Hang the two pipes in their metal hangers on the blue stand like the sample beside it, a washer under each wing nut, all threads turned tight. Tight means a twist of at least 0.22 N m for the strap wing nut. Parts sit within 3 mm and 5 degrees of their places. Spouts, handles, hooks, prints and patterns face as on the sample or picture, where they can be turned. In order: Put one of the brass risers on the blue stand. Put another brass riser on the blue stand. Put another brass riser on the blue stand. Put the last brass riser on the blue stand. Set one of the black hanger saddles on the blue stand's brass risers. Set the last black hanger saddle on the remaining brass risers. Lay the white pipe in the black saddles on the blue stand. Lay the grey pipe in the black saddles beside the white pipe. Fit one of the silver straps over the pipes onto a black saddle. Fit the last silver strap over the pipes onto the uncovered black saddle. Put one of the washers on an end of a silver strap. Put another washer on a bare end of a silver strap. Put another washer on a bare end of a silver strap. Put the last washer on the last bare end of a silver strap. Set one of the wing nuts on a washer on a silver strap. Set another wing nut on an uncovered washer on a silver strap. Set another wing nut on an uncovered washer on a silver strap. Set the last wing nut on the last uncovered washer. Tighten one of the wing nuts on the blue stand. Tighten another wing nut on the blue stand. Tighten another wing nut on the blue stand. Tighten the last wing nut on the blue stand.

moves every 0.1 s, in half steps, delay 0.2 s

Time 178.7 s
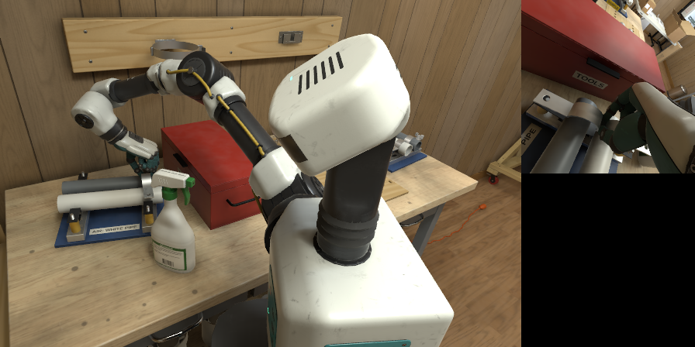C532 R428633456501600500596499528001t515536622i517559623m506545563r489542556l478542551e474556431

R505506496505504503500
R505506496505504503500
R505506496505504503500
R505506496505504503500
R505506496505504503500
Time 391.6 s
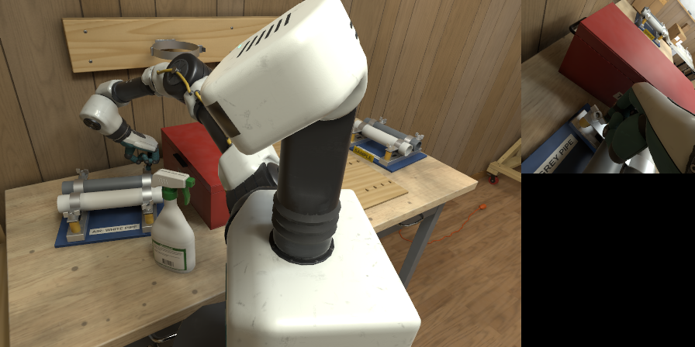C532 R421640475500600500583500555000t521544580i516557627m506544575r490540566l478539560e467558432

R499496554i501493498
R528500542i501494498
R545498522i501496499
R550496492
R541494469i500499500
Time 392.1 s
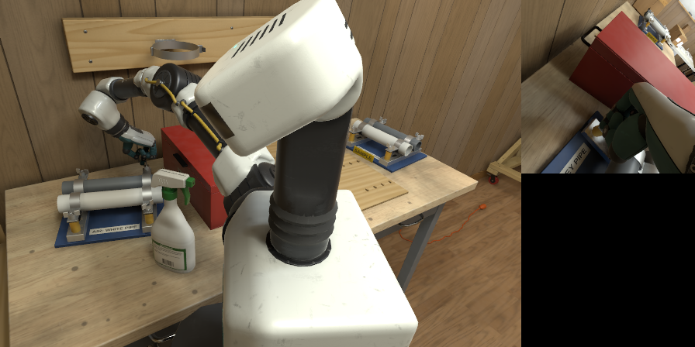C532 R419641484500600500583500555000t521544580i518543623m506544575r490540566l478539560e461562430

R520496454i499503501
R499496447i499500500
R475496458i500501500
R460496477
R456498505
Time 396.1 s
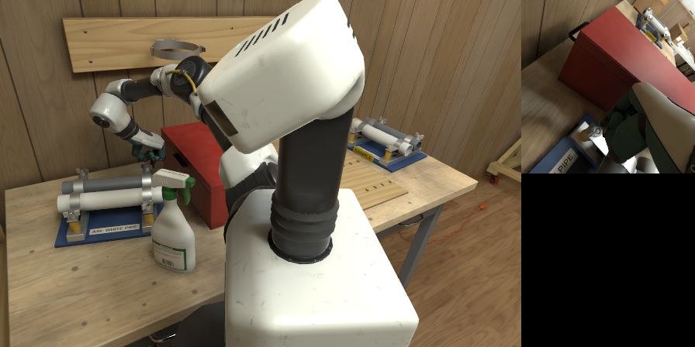C532 R425641480500600500583500555000t521544580i517549625m506544575r490540566l478539560e470560435

R489496476i500497499
R490496482i501494499
R493496486i501491498
Ri501489497
R497498491i502487496
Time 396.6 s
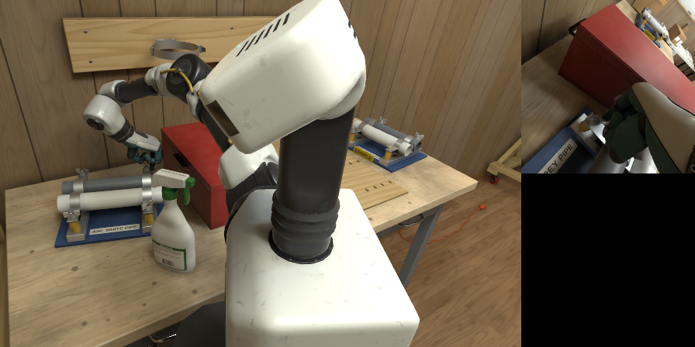C532 R423641477500600500583499555000t521544580i516559627m506544575r490540566l478539560e468558433

Ri502486496
Ri502484496
Ri503482495
hold
Ri503483495
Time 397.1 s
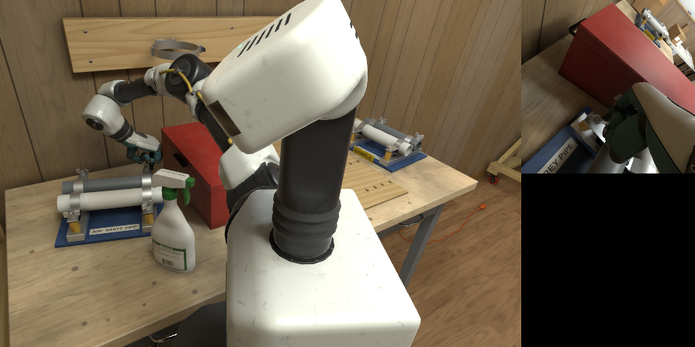C532 R423641477500600500583499555000t521544580i516557627m506544575r490540566l478539560e467558433

Ri503482494
R500498496i502481494
R511498505i501484494
R516492508i502483494
R515480507i503485494
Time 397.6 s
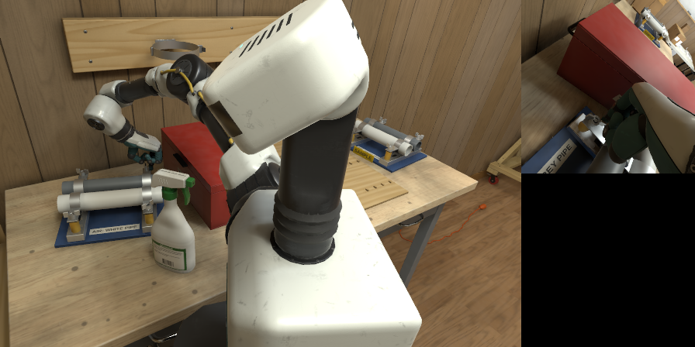C532 R424641477500600500583500555000t521544580i516553626m506544575r490540566l478539560e468558433

R511464502500502500500i503487494
R504446493500504500500i502490496
R498440477500512500500i501496498
R492446457500526500500i499504502
R487460432500542500500i499508503
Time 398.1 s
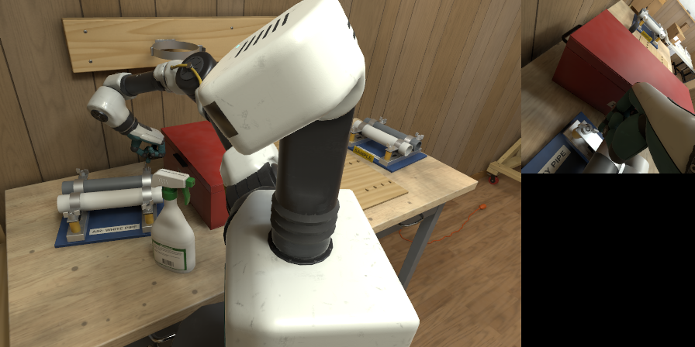C532 R426634478500600500584500554000t521543580i519538621m506544575r490540566l478539560e473558436

R479468408500560500500i498504502
R472476392500570500500i498505502
R470484383500576500500i499503501
R471490382498576499500
R473494380498578499500
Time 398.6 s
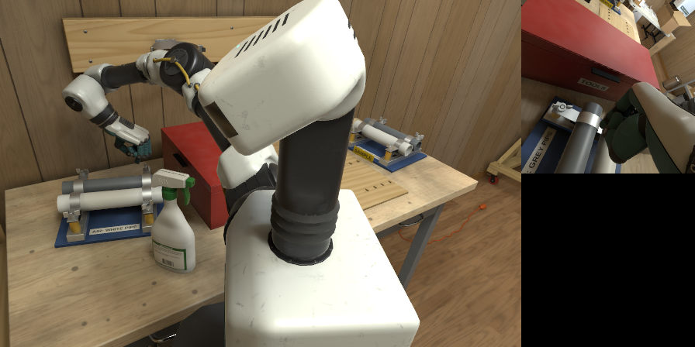C532 R421626459500600500599500514000t521544580i517546624m506544575r490540566l478539560e466552430

R474498381497578501500
R474500381499578502500
R473502380499578502500
R471504379499580502500
R473506383499578502500
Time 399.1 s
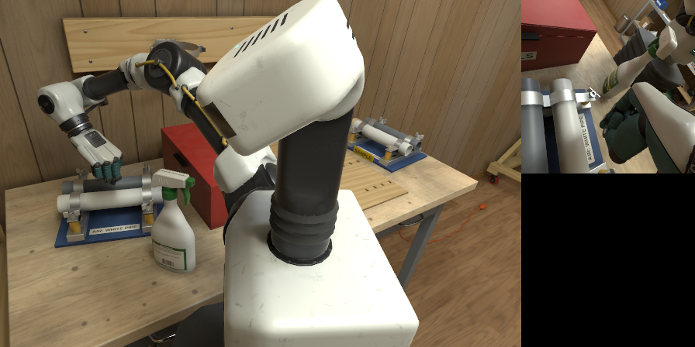C532 R413626431500600501588500452000t521544580i518545624m506544575r490540566l478539560e460551425

R476506389499572502500
R480504409499560502500
R485502431496544502500
R491500459498528503500
R499500480
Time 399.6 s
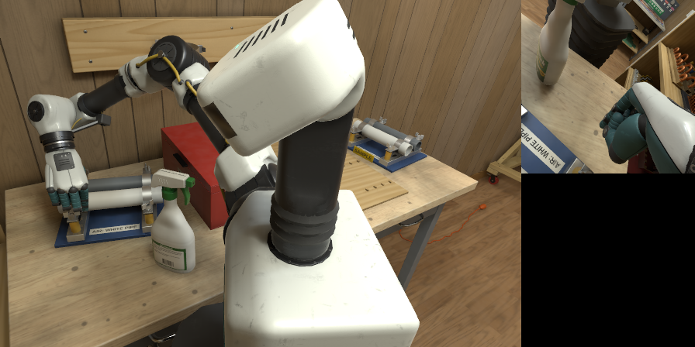C532 R407628406501600501548500412000t521544580i518545624m506544575r490540566l478539560e462548425

R502498494499504502500
hold
hold
hold
hold
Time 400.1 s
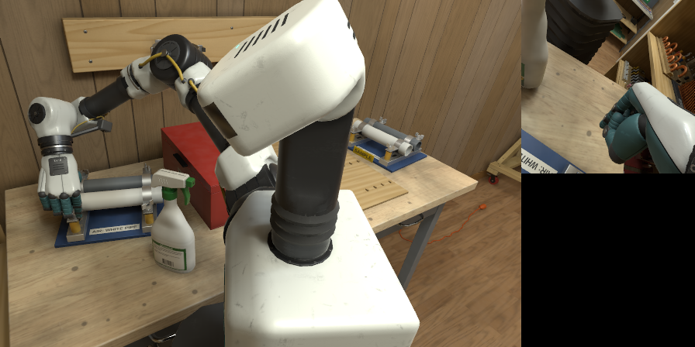C532 R406629403500600500540500408000t521544580i518545624m506544575r490540566l478539560e463548426

B497498496
B490494483
B480488467
B472484454
B469483450
B472485455
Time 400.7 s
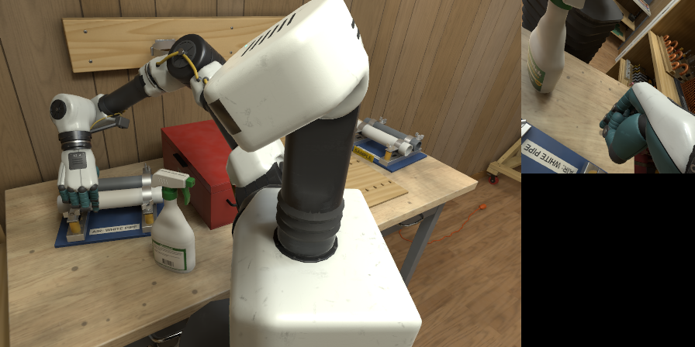C532 R416629413500600500534500406000t521544580i518545624m506544575r490540566l478539560e473548431

B480489468
B492495486
hold
hold
hold
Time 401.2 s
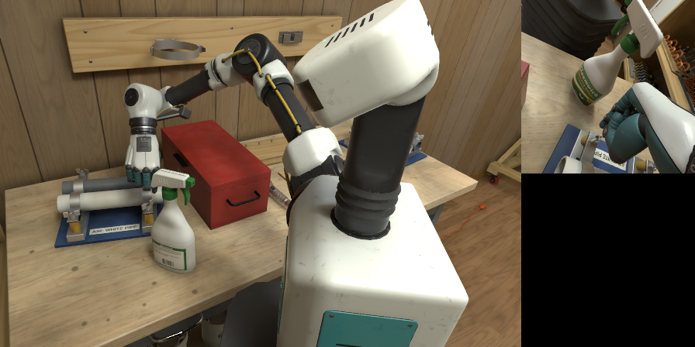C532 R440628431499600499523500403000t521544580i518545624m506544575r490540566l478539560e499548443

hold
hold
hold
hold
hold
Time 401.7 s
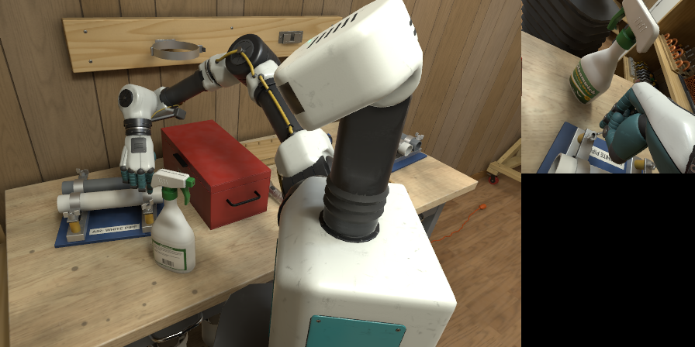C532 R438629431500600500523500403000t521544580i518545624m506544575r490540566l478539560e499548443

hold
hold
R504510498
R506524499
R506538499
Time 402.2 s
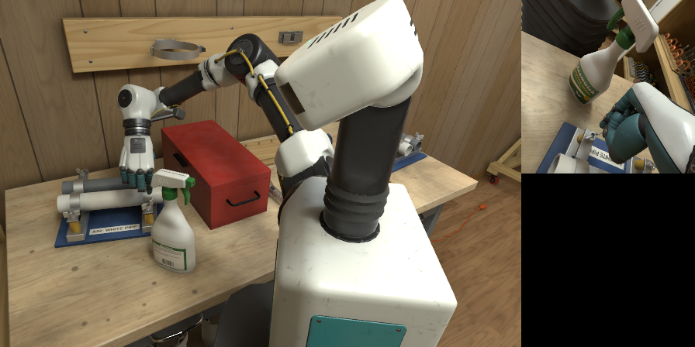C532 R438629430500600500523500403000t521544580i518545624m506544575r490540566l478539560e498548443

R504540498
R504538498
R502530497
R488518490
R470506483
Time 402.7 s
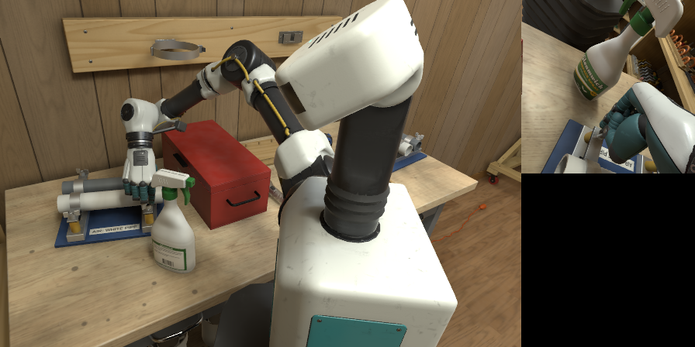C532 R438638430500600500523500403000t521544580i518545624m506544575r490540566l478539560e496551443

R458500495
R458500513i500502501
R474500536i500502501
R495498544i500501500
R520496539
